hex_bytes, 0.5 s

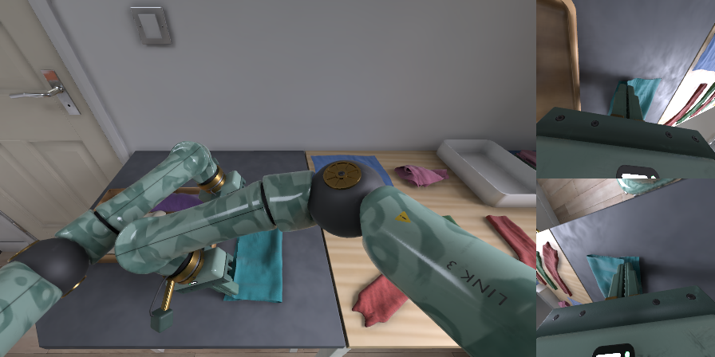R -77 473 181, 49 87 1, -87 49 -1, 2. L -70 474 391, 49 87 0, 87 -49 0, 2. Base. Head 0 42. Camera 500, 0 67 74, 100 0 0

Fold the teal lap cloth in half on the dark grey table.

8038368257BB7F57E8FFF8007EE8318397FC7FEFFC800800800800800
